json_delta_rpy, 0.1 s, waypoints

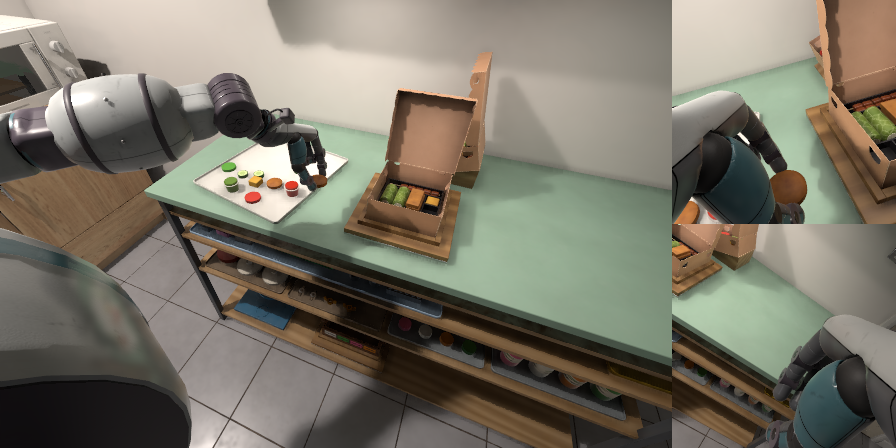R 521 -250 292, 1 0 -100, 93 38 1, 22, tips 21 36 153, 30 80 154, 6 79 154. L 612 505 120, 13 -32 -94, -92 -39 0, 21, tips 22 -30 153, 22 -88 154, 9 -55 80. Base. Head 44 44. Camera 216 57 539, 52 50 -69, 69 -72 0

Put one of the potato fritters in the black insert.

{"right": {"position": {"x": 1.1, "y": 0.4, "z": -0.1}, "rotation": {"roll": 0.1, "pitch": 0.0, "yaw": 0.0}, "thumb": {"thumb_x": 0.2, "thumb_y": 0.1, "thumb_z": 0.0}, "middle": {"middle_x": 0.0, "middle_y": 0.1, "middle_z": 0.0}}, "left": {"position": {"x": 40.2, "y": -64.3, "z": 14.5}, "rotation": {"roll": -0.4, "pitch": -0.5, "yaw": -15.5}, "grip": 0.06, "thumb": {"thumb_x": 0.7, "thumb_y": -5.5, "thumb_z": -0.9}, "index": {"index_x": -0.1, "index_y": 4.4, "index_z": -0.5}, "middle": {"middle_x": 0.0, "middle_y": 0.0, "middle_z": -0.1}}, "base": {"forward": -0.6, "left": 0.3, "turn_left": 0.0}, "head": {"pan": -0.4, "tilt": -0.7}}
